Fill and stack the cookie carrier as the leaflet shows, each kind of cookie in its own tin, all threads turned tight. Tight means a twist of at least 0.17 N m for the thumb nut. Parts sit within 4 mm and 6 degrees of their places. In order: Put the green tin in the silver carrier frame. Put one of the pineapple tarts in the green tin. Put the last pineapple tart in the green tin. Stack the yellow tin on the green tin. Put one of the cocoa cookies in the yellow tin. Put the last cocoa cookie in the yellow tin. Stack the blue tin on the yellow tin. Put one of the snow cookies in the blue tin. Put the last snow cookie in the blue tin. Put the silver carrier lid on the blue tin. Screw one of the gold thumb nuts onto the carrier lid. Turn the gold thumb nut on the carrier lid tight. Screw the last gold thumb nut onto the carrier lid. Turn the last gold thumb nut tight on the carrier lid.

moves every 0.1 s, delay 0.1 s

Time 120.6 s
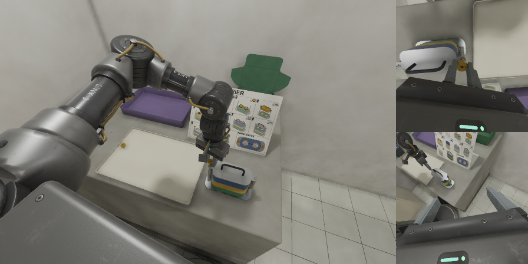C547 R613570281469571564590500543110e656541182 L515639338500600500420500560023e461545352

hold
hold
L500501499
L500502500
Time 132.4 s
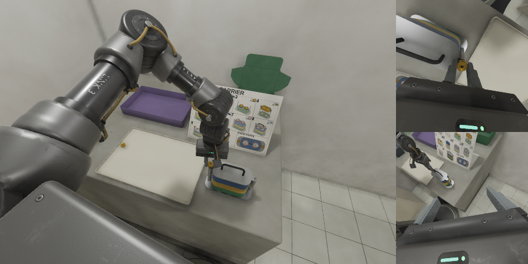C547 R613570281469571564590500543110e656541182 L515643338500600500401500514023e470533349

L500499500500500500500
hold
L500499500500500500510
hold
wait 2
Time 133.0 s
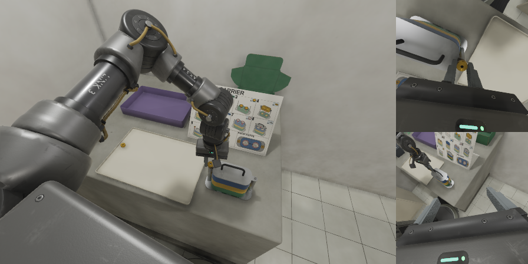C547 R613570281469571564590500543110e656541182 L515643338500600500401500515031e470533349

L499500500500488500500
L499500500500465500500
L500501500500449500500
L500501500500443500500
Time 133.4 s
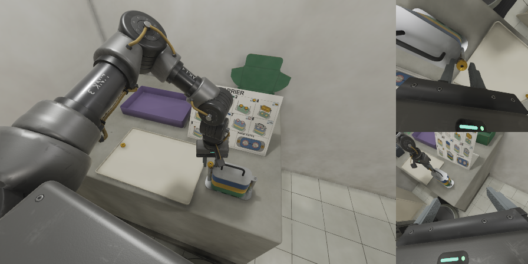C547 R613570281469571564590500543110e656541182 L515643338500600500400500493033e469534349

L500500500500443500500
L500500500500442500500
L500500500500442500500
L500500500500442500500e495508502
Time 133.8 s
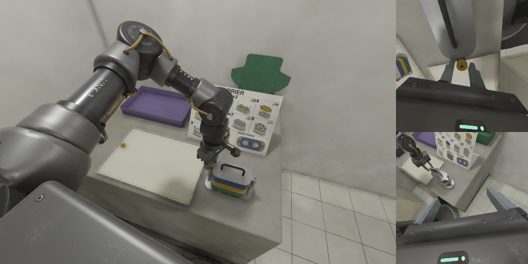C547 R613570281469571564590500543110e656541182 L515643338500600500438500422033e466539350

L499500500500442500500
L500500499500443500500
L500500499500442500500
L500500500500443500500
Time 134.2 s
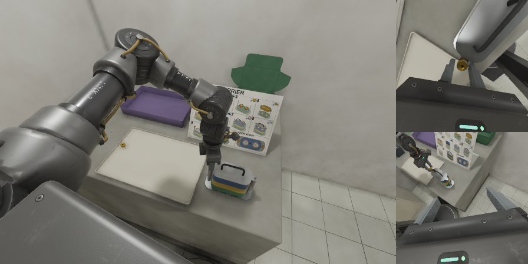C547 R613570281469571564590500543110e656540182 L515643338500600500517500401033e464542351

L500500500500442500500e497507501
L499500500500443500500
L500500500500442500500
L499501500500442501500
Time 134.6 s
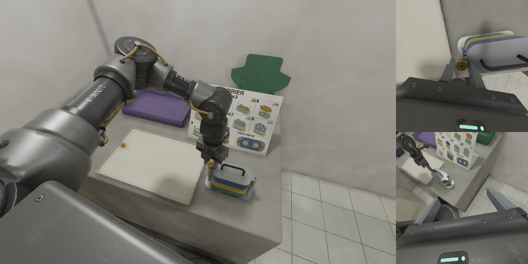C547 R613570281469571564590500543110e656541182 L515643338501600500584499446033e462546352

L500500500500442501500e499508500
Re500500499 L500500500500443500500e502497500
L500500500500442500500
Re500500500 L500499500500443500500e500501500
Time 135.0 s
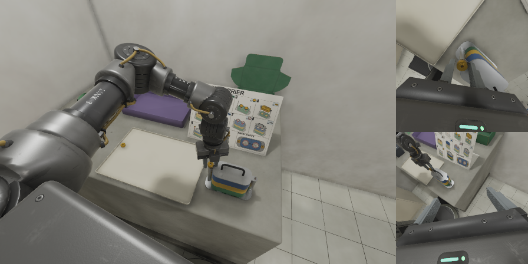C547 R613570281469571564590500543110e656540182 L515643338500600500596500526033e462549352

L500500500500442500500e500500500
Re500499499 L500500500500442500500e503495500
L500500499500442500500
L500500499500442500500e499503501
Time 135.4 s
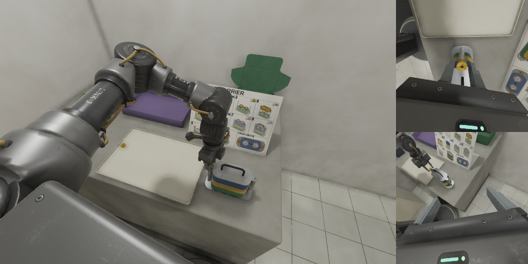C547 R613570281469571564590500543110e656540182 L515643338500600500546500589033e462548352

L500500500500443500500e501497500
L499500500500443500500
L500499500500454500500e499502501
L500500500499477500500
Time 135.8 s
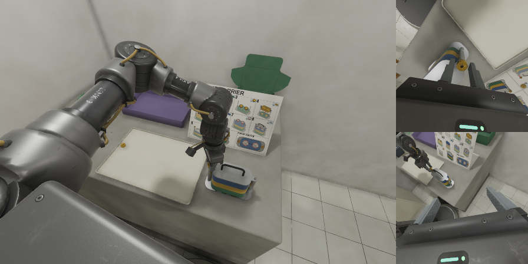C547 R613570281469571564590500543110e656540182 L515643338500600501464500593033e462549352

hold
L499500500500500500500
L500500500500500500496
hold
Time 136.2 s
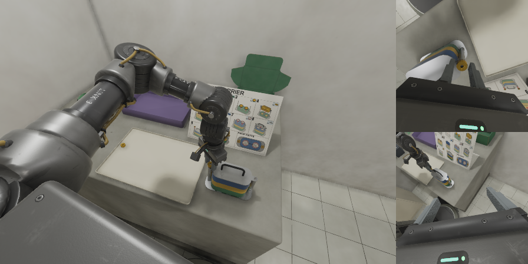C547 R613570281469571564590500543110e656540182 L515643338500600500446500584033e462549352

hold
L499500500500501500496
hold
L500500500500500500496
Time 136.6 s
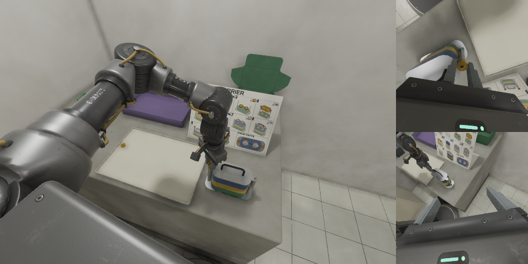C547 R613570281469571564590500543110e656540182 L515643338500600500446500584025e462549352

hold
hold
L500500500501512500500
L500500500501535500496
L500500500500551500500e502490500
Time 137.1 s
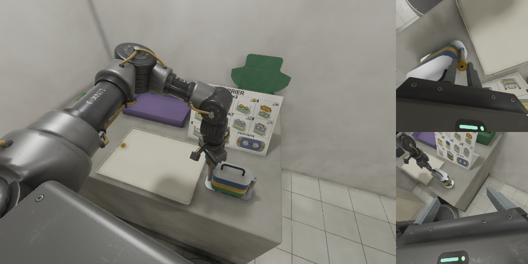C547 R613570281469571564590500543110e656540182 L515643338500600500451500587023e462549352

L500499500500557500500
L500499500500557500500
L500499500500558500500e503490499
L500499500500558500500
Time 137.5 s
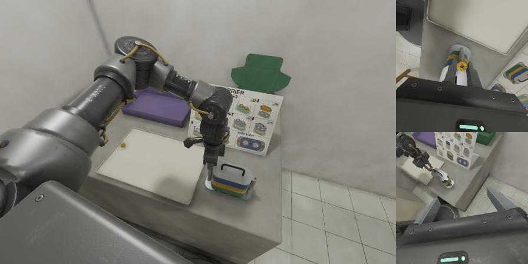C547 R613570281469571564590500543110e656540182 L515643338500600500527500596023e463545352

L500499500500557500500e505488498
L500499500500557500500
L500499499500557500500
L500499499500558500500
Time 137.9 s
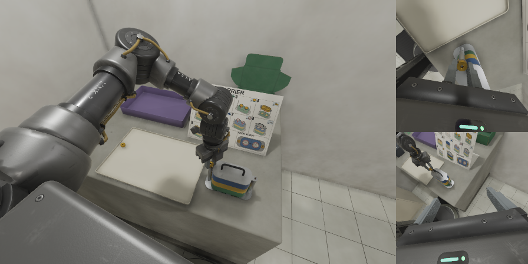C547 R613570281469571564590500543110e656540182 L515643338500600500589500545023e465541351

L500499499500558500500e507488497
L500499499500558500500
L500499499500558500500
L500499500500558500500
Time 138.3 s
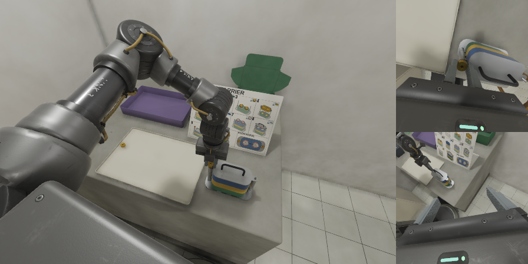C547 R613570281469571564590500543110e656540182 L515643338500600500593500464023e467537350

L500499500500559500500e502496499
L500499500500558500500
L500499500500557500500
L500499500500558500500e498502501
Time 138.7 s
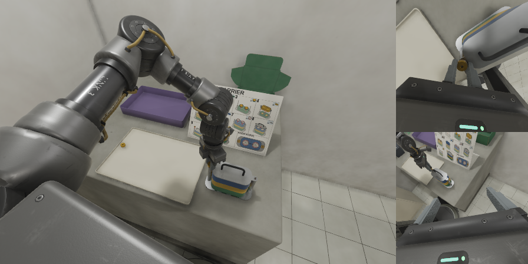C547 R613570281469571564590500543110e656540182 L515643338500600500536500407023e468535349

L500499500500557500500
L500499500500557499500
L500499500500557500500e498500501
L500499500500558500500
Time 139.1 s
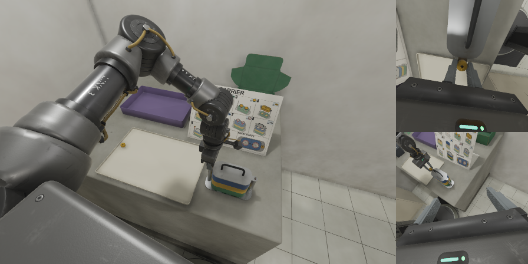C547 R613570281469571564590500543110e656540182 L515643338500600500455500411023e469535349

L500499500500558500500
L500499500500558500500
L500499500500557500500
L500499500500545500500
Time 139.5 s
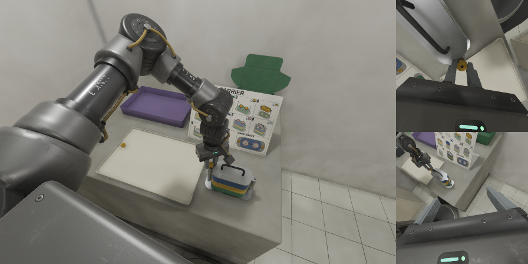C547 R613571281469571564590500543110e656540182 L515644338500600500403500474023e469534349

L500499500500523500500
hold
hold
hold
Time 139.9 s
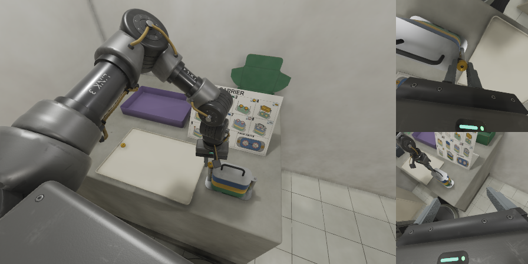C547 R613570281469571564590500543110e656540182 L515643338500600500401500515023e470532348

hold
hold
L500498500
hold
hold
L500498500500500500510
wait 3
L499500500500488500500
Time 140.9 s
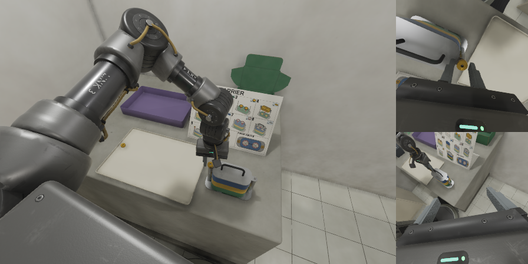C547 R613570281469571564590500543110e656540182 L515643338500600500401500515033e470532348

L499500500500465500500
L500500500500449500500e496506502
L500500500500444500500
L500500499500442500500
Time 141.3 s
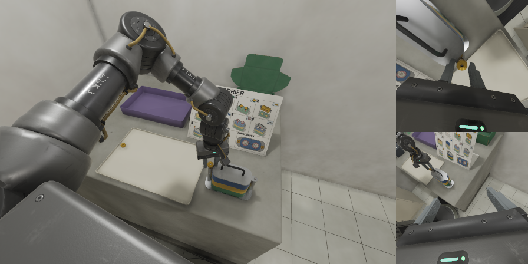C547 R613570281469571564590500543110e656540182 L515643338500600500404500473033e469533349

L499500499500442500500
L499500500500442500500
L500500501500442500500e496508502
L500500501500442500500
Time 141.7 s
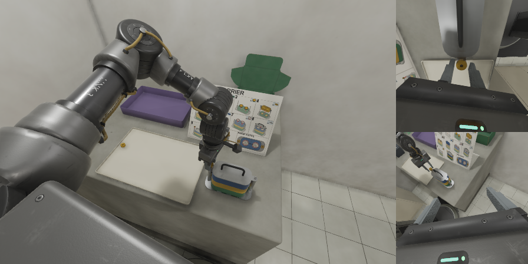C547 R613570281469571564590500543110e656540182 L515643338500600500455500411033e466538350

L500500500500443500500
L500500499500442500500
L500500500500442500500
L500501500500442500500e498507501
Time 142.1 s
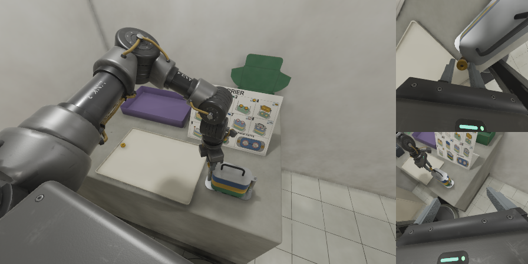C547 R613570281469571564590500543110e656540182 L515643338500600500536500407033e464542351

Re501503501 L500500500500442500500
L500500499500442500500
L499500499500442501500
L500500500500442500500
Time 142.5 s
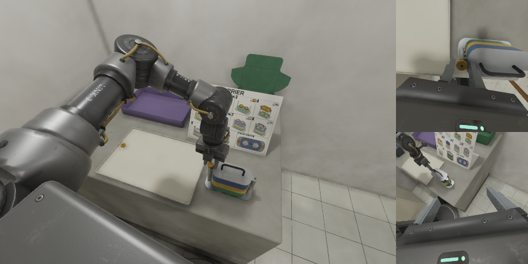C547 R613570281469571564590500543110e656541182 L515643338500600500594500465033e463545352

L500500500500443500500
Re500500500 L499500500500443500500e499505500
Re500500500 L500500500500442500500e503495499
L500500500500442500500
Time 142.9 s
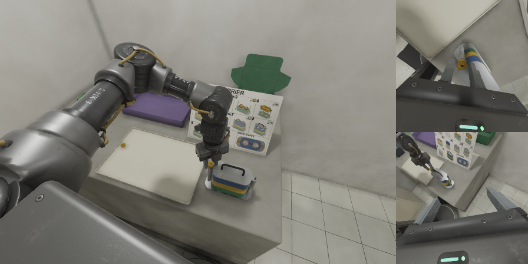C547 R613570281469571564590500543110e656541182 L515643338500600500589500546033e461549352

L501499500500443500500e499503501
L500500500500443500500e501498500
Re500499499 L499500500500443500500e502495500
L499500500500442500500
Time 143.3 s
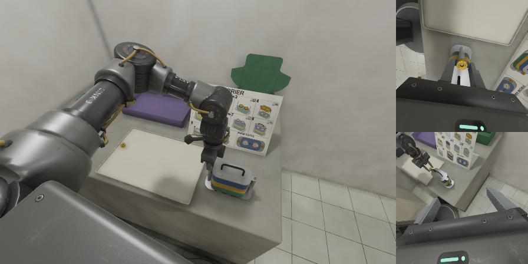C547 R613570281469571564590500543110e656541182 L515643338500600500526500597033e462549352

L500500499499442500500
L500500500499455500500
L500500500500477500500
hold
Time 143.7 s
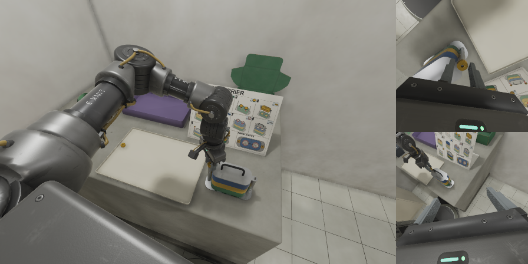C547 R613570281469571564590500543110e656541182 L515643338500600500451500587033e461551352

hold
L499500500500500500496
Le500496501
hold
